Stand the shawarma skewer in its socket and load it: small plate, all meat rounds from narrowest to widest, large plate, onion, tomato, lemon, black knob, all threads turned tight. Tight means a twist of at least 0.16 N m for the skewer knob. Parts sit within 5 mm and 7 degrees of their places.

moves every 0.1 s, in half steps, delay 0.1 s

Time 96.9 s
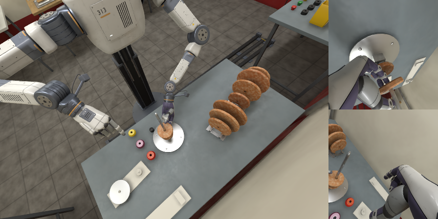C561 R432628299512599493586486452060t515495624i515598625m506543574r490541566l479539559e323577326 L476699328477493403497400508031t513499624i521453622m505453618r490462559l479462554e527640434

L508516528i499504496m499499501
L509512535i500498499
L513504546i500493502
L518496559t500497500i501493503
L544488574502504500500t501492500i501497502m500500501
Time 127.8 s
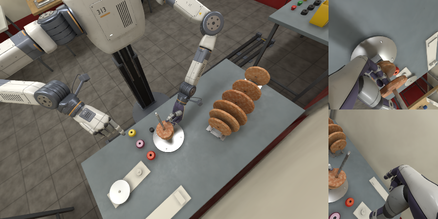C561 R432628299512599493586486452060t515495624i515598625m506543574r490541566l479539559e323576326 L480695327431501428488401510037t513505624i520453620m503451620r490462559l479462554e540616418

L508512510i503496501
L514518519i501505497m500501499
L519518526i499508496m501502499
L526510534
L536498544503498496500i498508496m500501500
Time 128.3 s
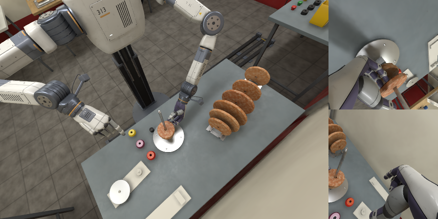C561 R432628299513599493586486452060t515495624i515598625m506543574r490541566l479539559e323576326 L483698330431501428488401510039t513505624i522449621m503452619r490462559l479462554e540617420

L550482553511494488500t500496501i499505499
L572460556522486474500t501489501i500501501m500499501
L593440552532480462500t502485501i501498502e544460595
L604428540540480457500t502487500i501498502
L612422521543478458500t501491500i500498501
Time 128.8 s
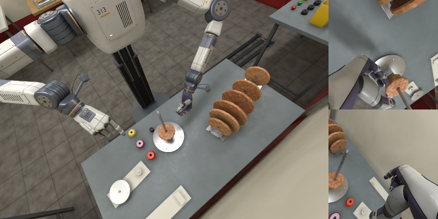C561 R432628299513599493586486452060t515495624i515598625m506543574r490541566l479539559e323576326 L499693343439522424472404494027t514495625i520454620m504452620r490462559l479462554e550611438

L614424509547480461500
L618430502550482463500t500497500
L623432499554484466500
L626436495555486471500
L628442492557490473500
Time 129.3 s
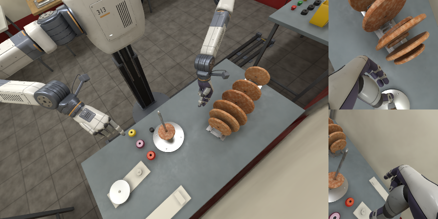C561 R432628299512599493586486452060t515495624i515598625m506543574r490541566l479539559e323576326 L530675347468569436446431452019t515486625i520453621m504452620r490462559l479462554e555589435

L625454487558494475500
L620468484560500478500
L603486485555502481500
L574508489544504485500
L540520494529504490500
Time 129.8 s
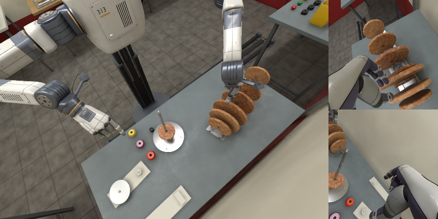C561 R432628299512599493586486452060t515495624i515598625m506543574r490541566l479539559e323576326 L562666346487597477438474426019t515486625i520453621m504452620r490462559l479462554e548581414

L517514495
L505504497503500496500
L502500498
hold
L500502498
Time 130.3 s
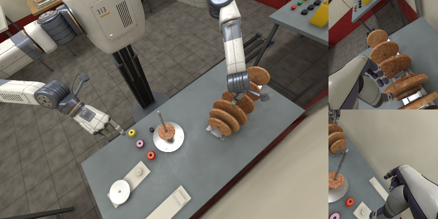C561 R432628299512599493586486452060t515495624i515598625m506543574r490541566l479539559e323576326 L567669346491599490436487425019t515486625i520453621m504452620r490462559l479462554e543584406

L498514498
L496530497
L496540497
L498542500
L502538500
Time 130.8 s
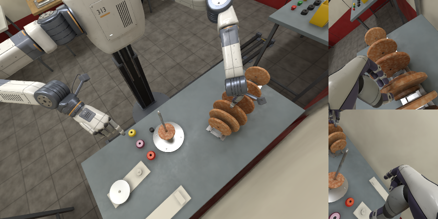C561 R432628299512599493586486452060t515495624i515598625m506543574r490541566l479539559e323576326 L567675345492599490436487425019t515486625i520453621m504452620r490462559l479462554e542588404

L500538500
L500526500
hold
hold
hold
Lt500483499i500506495m501510491
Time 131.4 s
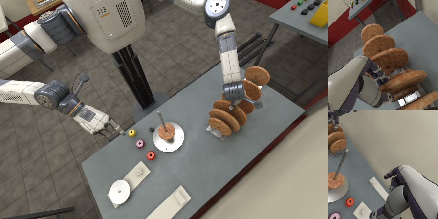C561 R432628299512599493586486452060t515495624i515598625m506543574r490541566l479539559e323576326 L567682345492599490436487425019t515486625i520453621m504452620r490462559l479462554e540593403

Lt500478500i500508494
Lt500478500i499508494m501509491
Lt497479499i498511491m501512488
Lt497473496i497514490m501514488
Lt497465492
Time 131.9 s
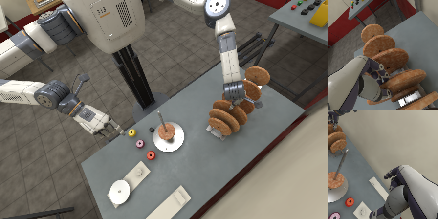C561 R432628299512599493586486452060t515495624i515598625m506543574r490541566l479539559e323576326 L567681345492599490436487425009t514480627i522456618m505455616r490462559l479462554e540592403

Lt498458488i498513491
Lt496458487
Lt496457486
hold
hold
L498484498
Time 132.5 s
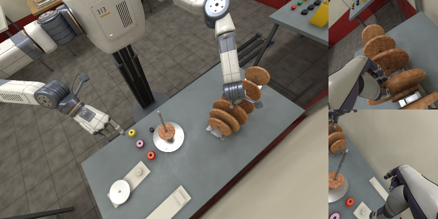C561 R432628299512599493586486452060t515495624i515598625m506543574r490541566l479539559e323576326 L567681345492599491435488425008t513477627i520455618m505454616r490462559l479462554e540592403

L498464498
L502438498
L500420500e520444514
L498398500
L500376500
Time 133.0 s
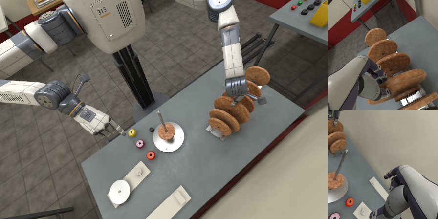C561 R433628299512599493587486452060t515495624i515598625m506543574r490541566l479539559e323576326 L567671345492599491435488425008t512477627i520454618m505453617r490462559l479462554e542586405

L500368500
L502364502
L506374511
L519388526500500500500
L541430558
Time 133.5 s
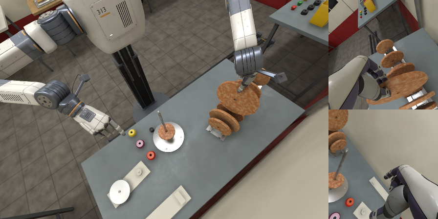C561 R432628299512599493586486452060t515495624i515598625m506543574r490541566l479539559e323576326 L567639346492599490435487425008t511477627i520454618m505453617r490462559l479462554e546567411

L566468587
L579494604
L582496605
L583498603
L580496598e516498583
